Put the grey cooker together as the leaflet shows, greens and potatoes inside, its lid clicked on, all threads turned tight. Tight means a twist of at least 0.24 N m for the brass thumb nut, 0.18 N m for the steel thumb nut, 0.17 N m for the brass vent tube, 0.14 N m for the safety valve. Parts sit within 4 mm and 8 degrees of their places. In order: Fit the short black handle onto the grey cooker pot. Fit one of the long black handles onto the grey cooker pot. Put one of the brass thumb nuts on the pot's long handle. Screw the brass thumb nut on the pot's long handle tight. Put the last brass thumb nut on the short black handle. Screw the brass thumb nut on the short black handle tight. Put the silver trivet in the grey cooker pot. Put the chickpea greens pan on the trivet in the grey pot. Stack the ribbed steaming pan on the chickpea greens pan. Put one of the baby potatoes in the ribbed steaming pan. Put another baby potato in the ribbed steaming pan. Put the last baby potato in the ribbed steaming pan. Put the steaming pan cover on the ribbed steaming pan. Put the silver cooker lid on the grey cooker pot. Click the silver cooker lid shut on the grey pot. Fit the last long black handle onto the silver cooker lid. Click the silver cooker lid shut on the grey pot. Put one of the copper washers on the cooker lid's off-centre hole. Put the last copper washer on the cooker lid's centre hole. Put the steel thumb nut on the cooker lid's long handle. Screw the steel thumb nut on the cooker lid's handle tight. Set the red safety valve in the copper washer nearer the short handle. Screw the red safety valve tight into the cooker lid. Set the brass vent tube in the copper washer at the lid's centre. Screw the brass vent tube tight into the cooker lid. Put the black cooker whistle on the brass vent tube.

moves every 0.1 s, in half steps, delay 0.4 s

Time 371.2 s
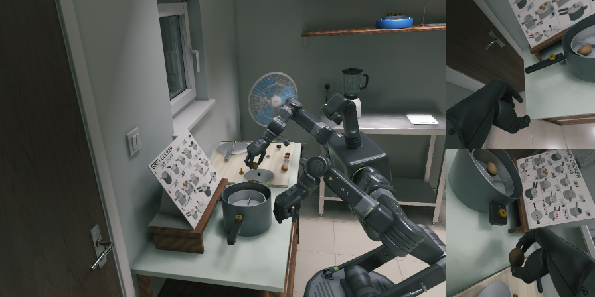C522 R524687649482594529417501444036t515521624i524573626m506571625r490543556l478542551e581642723 L544677513500600500599500512019t515477625i515430625m506457575r490460566l478461560e620666470

R464480396500480502500
R464482396500478500500
R463482400498480502500e461500414
R466484409498482502500e469502419
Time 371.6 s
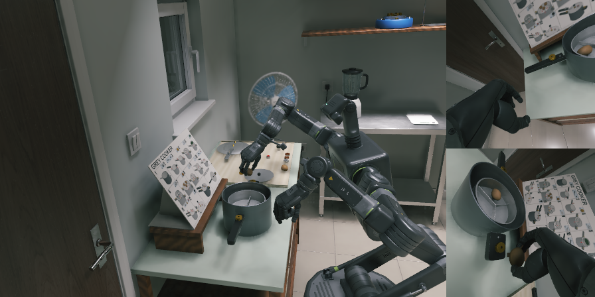C522 R516684626477594526426501433036t515521624i524573625m506571625r490543556l478542551e568635706 L544677513500600500599500512019t515477625i515430625m506457575r490460566l478461560e620666469

R475486430498486502500e477504434
R482490451498490502500e484506453
R491492477e493502475
R499496494500498502500t501509498i499494499m500497499
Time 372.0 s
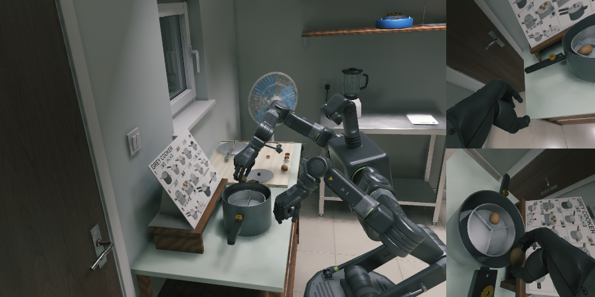C522 R508681604474594522436501423036t515521624i524573625m506571625r490543556l478542551e559634688 L544677513500600500599500512019t515477625i515430625m506457575r490460566l478461560e620666469

hold
hold
hold
hold
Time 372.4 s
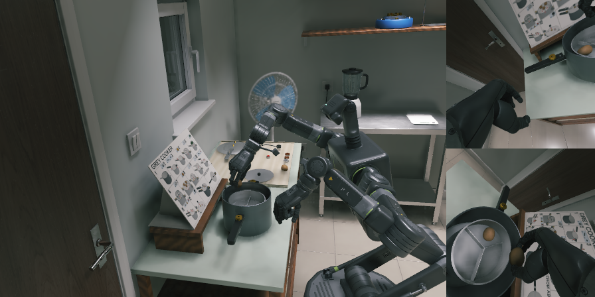C522 R504679592472594520442500418036t515521624i524573625m506571625r490543556l478542551e556635678 L544677513500600500599500512019t515477625i515430625m506457575r490460566l478461560e620666470

hold
hold
hold
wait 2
R503496505
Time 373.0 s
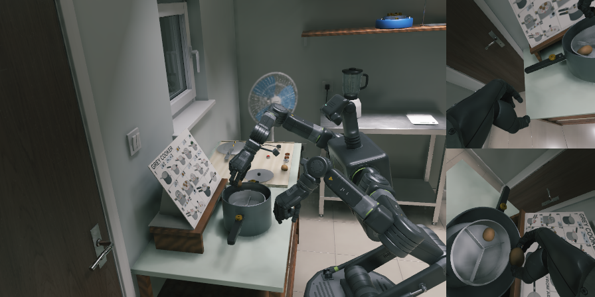C522 R504679592472594520442500418036t515521624i524573625m506571625r490543556l478542551e556635677 L544677513500600500599500512019t515477625i515430625m506457575r490460566l478461560e620666470

hold
R503496505
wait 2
R504510503500494500500
R506526503500490500500
R503544505500492500500
R501556504
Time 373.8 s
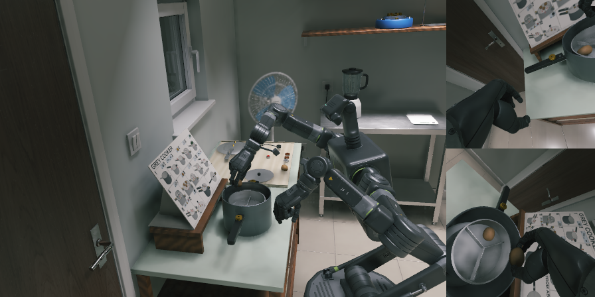C522 R504679593472594520442500418036t515521624i524573625m506571625r490543556l478542551e556635678 L544677513500600500599500512019t515477625i515430625m506457575r490460566l478461560e620666470

R502564502
R502564502e490524503
R502550502e492518499
R504536503e494514497
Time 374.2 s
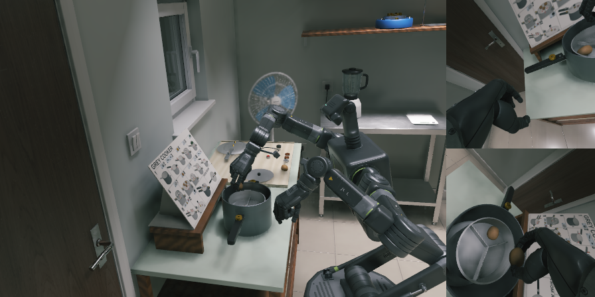C522 R504684593471594519446500416036t515521624i524573625m506571625r490543556l478542551e555638680 L544677513500600500599500512019t515477625i515430625m506457575r490460566l478461560e620666470

R504526501e494512497
R502518500
R502514502
R502510502
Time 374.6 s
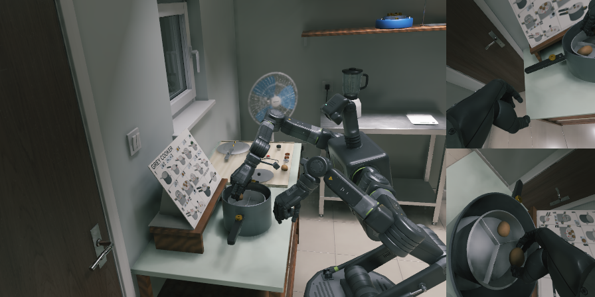C522 R504696593471594519446500416036t515521624i524573625m506571625r490543556l478542551e553642680 L544677513500600500599500512019t515477625i515430625m506457575r490460566l478461560e620666470

R502506502
hold
hold
hold
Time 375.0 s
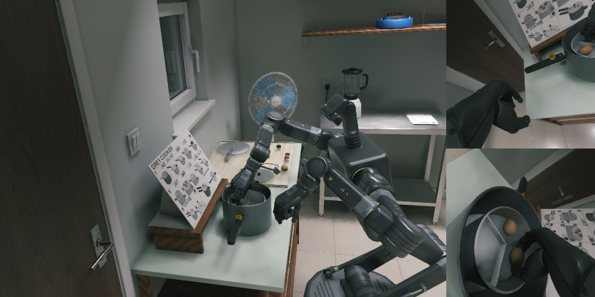C522 R504702593471594519447500415036t515521624i524573625m506571625r490543556l478542551e552645680 L544677513500600500599500512019t515477625i515430625m506457575r490460566l478461560e620667470

hold
hold
hold
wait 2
Lt500501500i500498500
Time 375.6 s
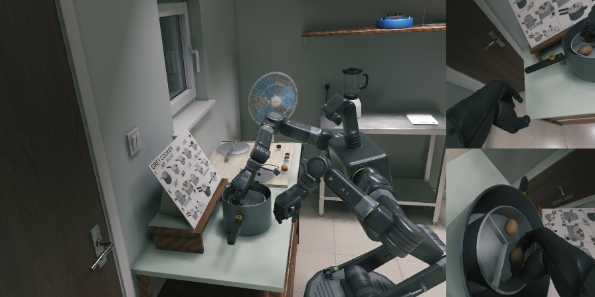C522 R504703593471594519446500416036t515521624i524573625m506571625r490543556l478542551e552645680 L544677513500600500599500512019t515477625i515430625m506457575r490460566l478461560e620666470

Lt500508501i501490502m500499509
Lt500521501i503479502m499486534
Lt500529499i505474500m498463547
Lt500526497i507477497m499443537
Lt500516497i506485497m501457516
Lm502474501
Lm502488500
Lm501493500
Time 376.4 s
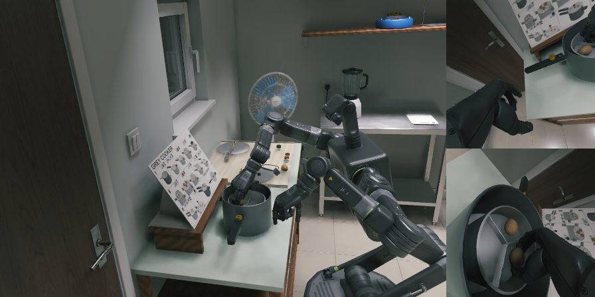C522 R504703593471594519446500416036t515521624i524573625m506571625r490543556l478542551e552645680 L544677513500600500599500512055t515496626i518409627m505444609r490460566l478461560e620666470

hold
Rt501505500i499496500m500499500
Rt500501500i500499500m500499500
Rt500499500i500501500m500501500
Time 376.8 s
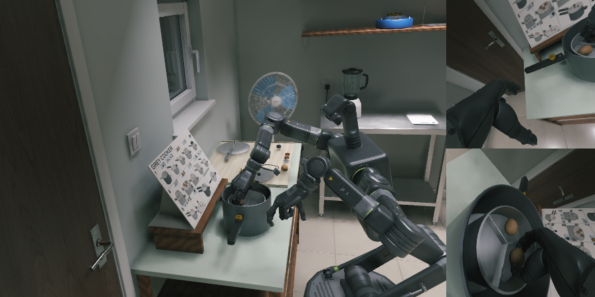C522 R504703593471594519446500416036t515521624i524573625m506571625r490543556l478542551e552645680 L544677513500600500599500512096t515512623i524394624m506397625r490460566l478461560e620666470

Rt500499500i500502500m500502500
Rt500498500i500503500m500503500
Rt500498500i500503500m500503500
Rt500498500i500502500
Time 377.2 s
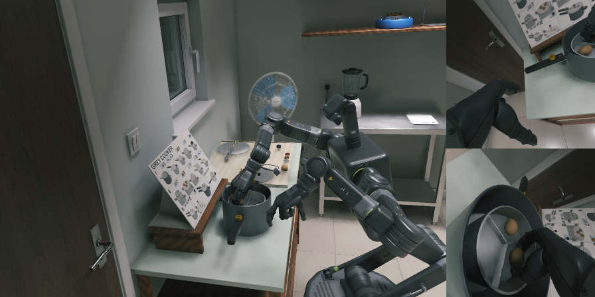C522 R504702593471594519447500416039t515519624i524574625m506571625r490543556l478542551e552645680 L544677513500600500599500512096t515512623i524394624m506394625r490460566l478461560e620666470

Rm500503500r500499502l500499501
Rr500496503l500498505
Rm500502500r500499505l500499504
R502490502r500499503l501498504
R502476502r500501505l501499504
R503452506498500500500l501499504
R506428513498502498500r500501503
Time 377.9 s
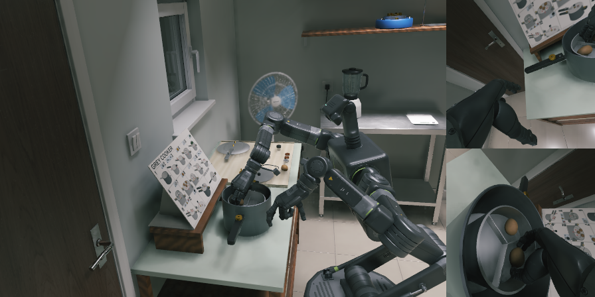C522 R504703593471594519446500416045t515517624i524577625m506576625r490541558l478541552e552645680 L544677513500600500599500512096t515512623i524394624m506394625r490460566l478461560e620666470

R510418530499508496500r500500502e522460517
R517422553497518494500l500500501
R524440576493526493500
R530462593491530491500r500499501
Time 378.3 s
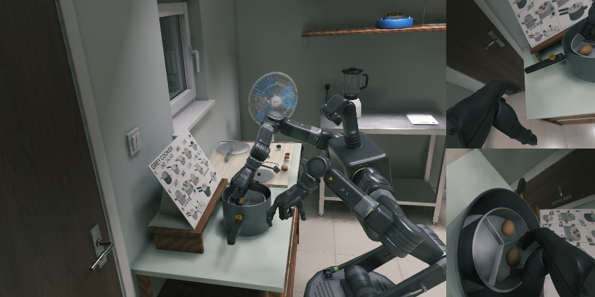C522 R504698593471594518447500415046t515517624i524577625m506577625r490541563l479539558e553644680 L544677513500600500599500512096t515512623i524394624m506394625r490460566l478461560e620666470

R533480601491532489500e540494578
R532488603491534491500e548492579
R534490604491534491500
R534490604491534491500
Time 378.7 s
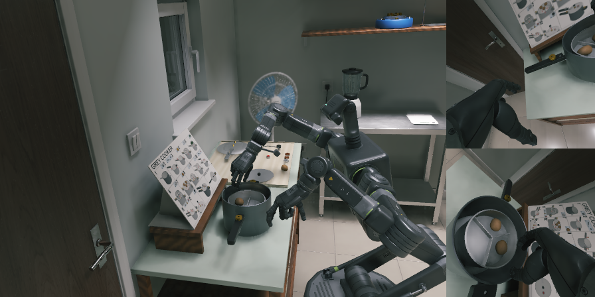C522 R508683602476595518437499422046t515517624i524577625m506577625r490541565l479539559e558637688 L544677513500600500599500512096t515512623i524394624m506394625r490460566l478461560e620666470

R534490606489534490500
R532492605489532492500
R532490603489532494500e567520572
R534490604489534494500
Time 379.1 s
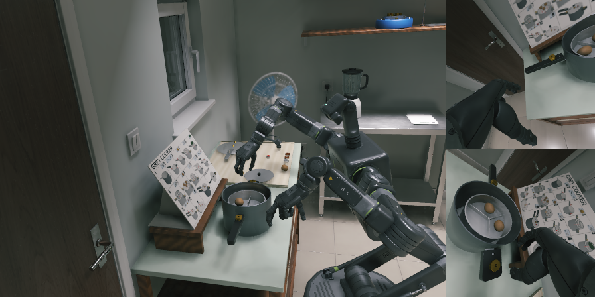C522 R514680623487598516421499439046t515516624i524577625m506577625r490540566l479539560e568636705 L544677513500600500599500512096t515512623i524394624m506394625r490460566l478461560e620666470

R535490602489532494500
R531492595489530494500
R527492580490526497500
R520494559494520497500
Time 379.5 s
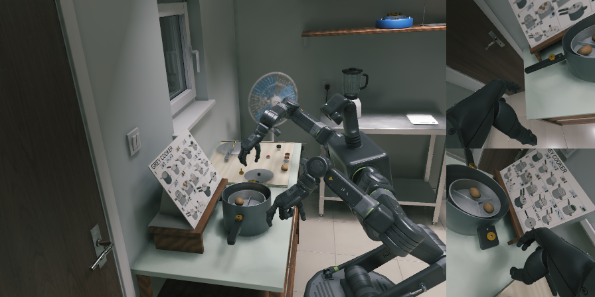C522 R521679644495599509409499459046t515516624i524577625m506577625r490540566l479539560e580640721 L544677513500600500599500512096t515512623i524394624m506394625r490460566l478461560e620666469

R513496536496512497500
hold
hold
hold
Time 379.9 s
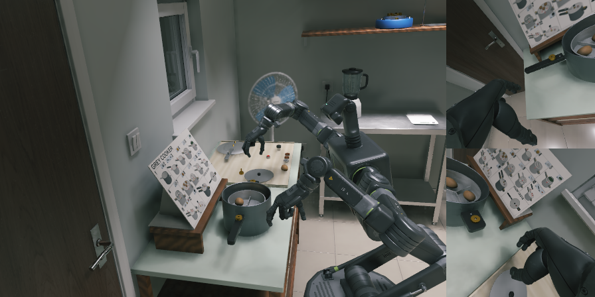C522 R527677663499600501402499480046t515516624i524577625m506577625r490540566l479539560e593648733 L544677513500600500599500512096t515512623i524394624m506394625r490460566l478461560e620666469

hold
hold
hold
R500498500
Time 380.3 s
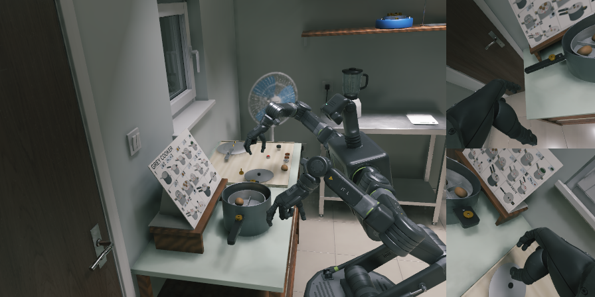C522 R529677668500600500401500485046t515516624i524577625m506577625r490540566l479539560e596650735 L544677513500600500599500512096t515512623i524394624m506394625r490460566l478461560e620666469

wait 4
B498498497
B490491490
B480481479
B470472469
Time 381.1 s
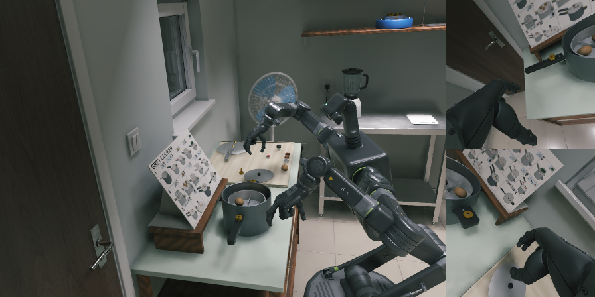C522 R529677668500600500401500485046t515516624i524577625m506577625r490540566l479539560e596650735 L544677513500600500599500512096t515512623i524394624m506394625r490460566l478461560e620666470

B462465461
R507498507500500502500 B457461457
B456460455
B458462457
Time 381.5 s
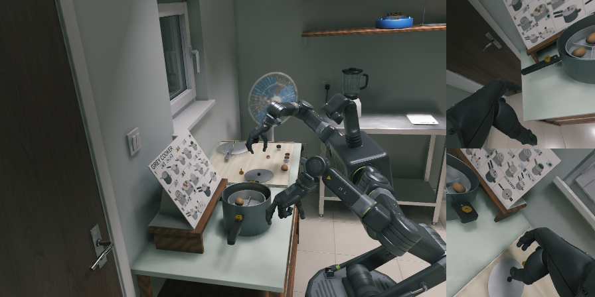C522 R534677674501600500401501488046t515516624i524577625m506577625r490540566l479539560e604650740 L544678519500600501600500509096t515512623i524394624m506394625r490460566l478461560e620666474

B462466461
B470473469
B480482479
B491492491
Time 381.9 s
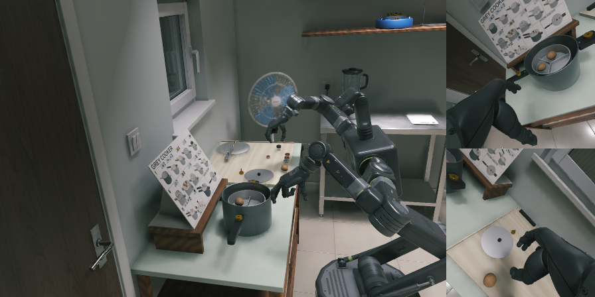C522 R562677706500600500400500500046t515516624i524577625m506577625r490540566l479539560e639650761 L553677551499600500600501496096t515512623i524394624m506394625r490460566l478461560e621666495

hold
R491500495
hold
hold
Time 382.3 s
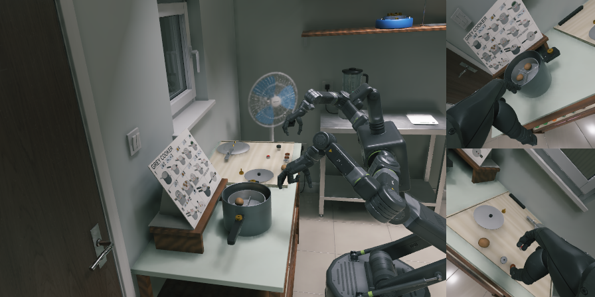C522 R586677726499600500401499510046t515516624i524577625m506577625r490540566l479539560e667650773 L562676572499600500599501487096t515512623i524394624m506394625r490460566l478461560e624666510

hold
hold
hold
hold
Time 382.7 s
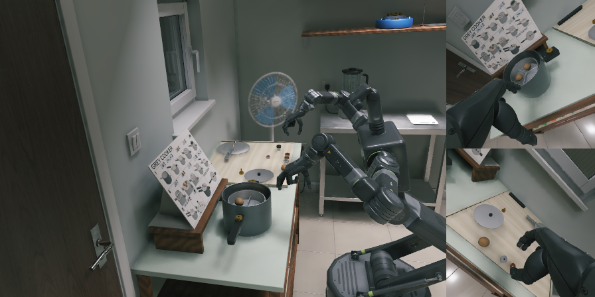C522 R585677725500600500401500510046t515516624i524577625m506577625r490540566l479539560e668650773 L561678572500600500599500487096t515512623i524394624m506394625r490460566l478461560e624666510

hold
hold
hold
hold
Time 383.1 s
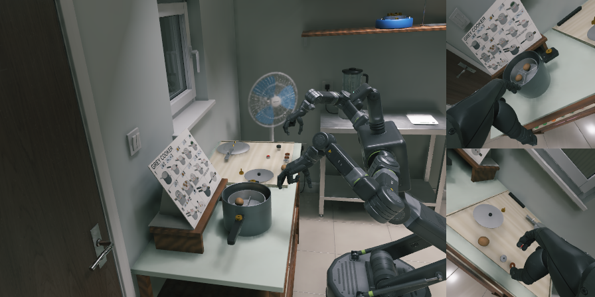C522 R586677725500600500401500510046t515516624i524577625m506577625r490540566l479539560e668650773 L561677572500600500599500486096t515512623i524394624m506394625r490460566l478461560e624666511

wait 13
L504502519500504500500t500490502i500504501m500505500
L505508539502508500500t500484502i500510501m500510500
L507514568502516500500t500484501i500512501m500512500
L508520588504520501500t500489500i500512500m500512500
L508524602504524499500t500497500i500511500m500512500
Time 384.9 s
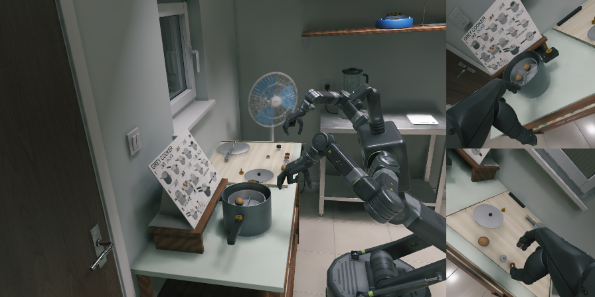C522 R586677725500600500401500510046t515516624i524577625m506577625r490540566l479539560e668650773 L561677572500600500599500486096t515512623i524394624m506394625r490460566l478461560e624666511

L507526610504524499500t500496500i500500499m500501500
L509524610504524499500t501487499i500503500m500504500r500500499l501500499e436484542
L509524610504526499500t500498500r500501500l501500500e437484546
L510524608504526499500t500493500i500507501m500506500r500500499l500500499e436488552
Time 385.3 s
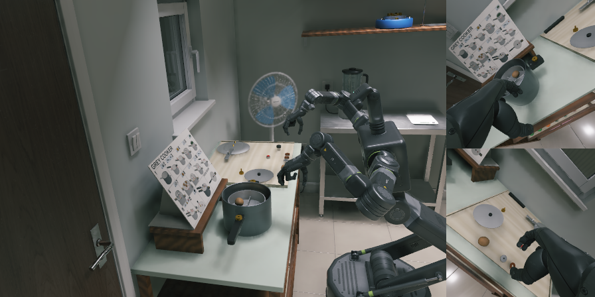C522 R586677725500600500401500510046t515516624i524577625m506577625r490540566l479539560e668650773 L562681587500600502597501475070t515494624i524409626m506409625r490460566l478461560e618665513

L509526610504526499500t500505500i500503500m500502500r500500501l500500501e433492562
L510526608504524499500t500503500m500501500
L510526608506524499500
L508526608506524499500
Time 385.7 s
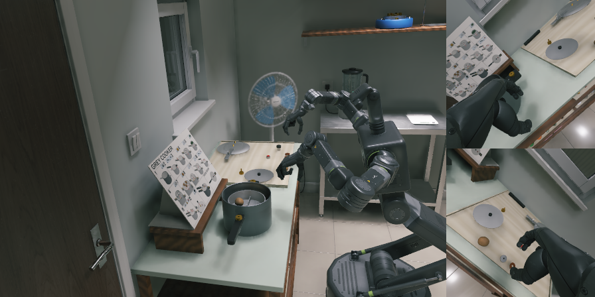C522 R586677725500600500401500510046t515516624i524577625m506577625r490540566l479539560e668649773 L563687610502600504591500458059t515487624i524414625m506414625r490460566l479461559e605662522

L510526608505526497500
L510526608505526497500e450506586
L509526610504526499500e456506587
L507526610504524499500e459512591
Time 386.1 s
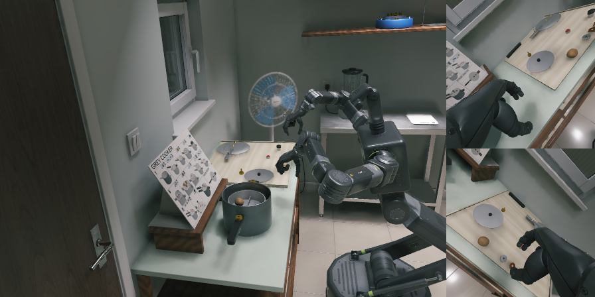C522 R586677726500600500401500510046t515516624i524577625m506577625r490540566l479539560e668649773 L565692633504600506582500442060t515490624i524416625m506416625r490460567l479461560e591661536

L508526608504524499500e466518590
L508526608505524497500e471520593
L508522608505524497500e479518596
L508524606505524497500e485520597
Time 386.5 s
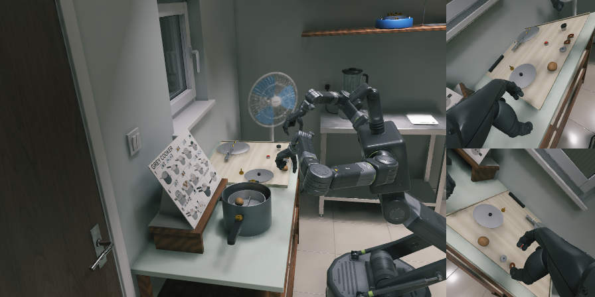C522 R586677726500600500401500510046t515516624i524577625m506577625r490540566l479539560e668649773 L566698656508599507570500428060t515490624i524416625m506416625r490460567l479461560e580662554

L508526606504526499500
L506526602502524498500
L505522594502522498500
L504514573504516499500
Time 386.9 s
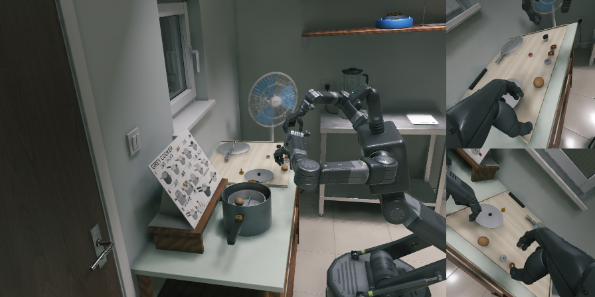C522 R586677726500600500401500510046t515516624i524577625m506577625r490540566l479539560e668650773 L568704679512599507556499417060t515490624i524416625m506416625r490460567l479461560e574665573

L504508547504510499500
L502502518502504500500
hold
L500498498
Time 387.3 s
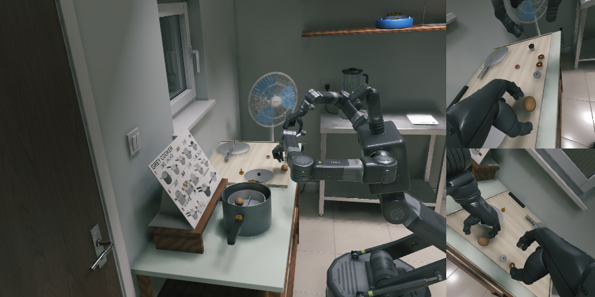C522 R586677726500600500401500510046t515516624i524577625m506577625r490540566l479539560e668650773 L569709700516599506541499409060t515490624i524416625m506416625r490460567l479461560e573670594

hold
hold
hold
hold
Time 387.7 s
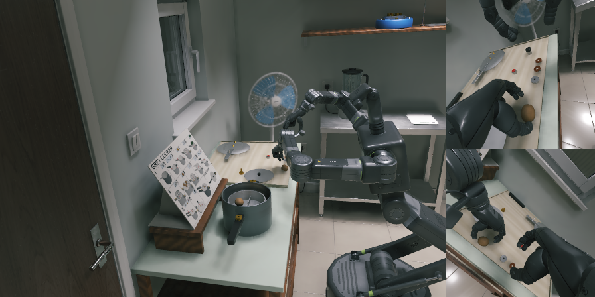C522 R586677726500600500401500510046t515516624i524577625m506577625r490540566l479539560e668649773 L570710704516599506539500408060t515490624i524416625m506416625r490460567l479461560e573672600

hold
hold
hold
hold
L499498494
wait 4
L501500496500494500500
